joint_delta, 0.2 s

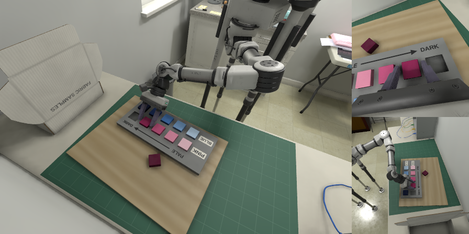R joints -46 101 100 120 128 76 -94, 797 -60 43, 65 13 -75, 19 -98 -1, 56. Torso joints 610. Base. Camera 1041 312 587, -49 -42 -76, -69 72 6

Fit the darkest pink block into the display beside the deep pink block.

R497506491501489502506500 B500500500
